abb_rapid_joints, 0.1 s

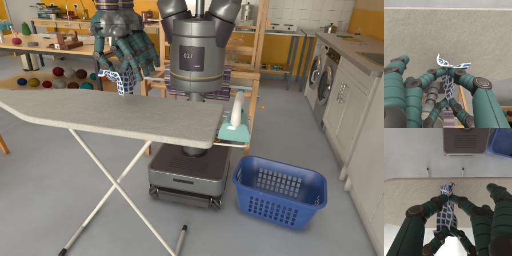R joints 7 29 5 127 -45 32 -51, 521 -216 1045, -1 1 -100, 0 100 1, 0, tips 0 -14 232, 37 124 232, 0 14 235, -37 124 232. L joints -35 61 -6 82 -16 49 134, 668 -211 1044, 0 0 -100, 0 -100 0, 0, tips 0 14 229, 37 -124 232, 0 -15 230, -37 -124 232. Torso joints 247. Camera 1642 345 1340, -87 -19 -46, -23 97 3
T_ROB_R: MoveAbsJ [6.5,28.9,5.3,127.0,-45.5,31.9,-51.2], vmax, fine, tool0;
T_ROB_R: g_MoveTo 0.0;
T_ROB_R: Set_thumb [0.0,-13.7,232.2];
T_ROB_R: Set_index [36.8,123.9,231.7];
T_ROB_R: Set_middle [0.0,14.2,234.7];
T_ROB_R: Set_ring [-36.8,124.1,231.8];
T_ROB_L: MoveAbsJ [-34.9,61.3,-5.7,81.9,-16.1,48.7,133.9], vmax, fine, tool0;
T_ROB_L: g_MoveTo 0.0;
T_ROB_L: Set_thumb [0.0,13.6,229.2];
T_ROB_L: Set_index [36.8,-124.4,232.5];
T_ROB_L: Set_middle [0.0,-14.5,229.9];
T_ROB_L: Set_ring [-36.8,-123.7,232.0];
Set_torso [247.1];

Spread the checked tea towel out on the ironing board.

T_ROB_R: MoveAbsJ [6.0,30.0,4.6,126.9,-46.3,31.1,-50.1], vmax, fine, tool0;
T_ROB_R: g_MoveTo 0.1;
T_ROB_R: Set_thumb [0.0,12.6,219.3];
T_ROB_R: Set_index [36.9,124.7,231.8];
T_ROB_R: Set_middle [0.0,-25.3,213.9];
T_ROB_R: Set_ring [-36.9,124.9,231.9];
T_ROB_L: MoveAbsJ [-34.6,61.8,-5.9,82.1,-16.2,47.9,133.7], vmax, fine, tool0;
T_ROB_L: Set_thumb [0.0,-4.7,220.1];
T_ROB_L: Set_index [36.9,-124.8,232.3];
T_ROB_L: Set_middle [0.0,11.6,217.1];
T_ROB_L: Set_ring [-36.9,-123.8,231.9];
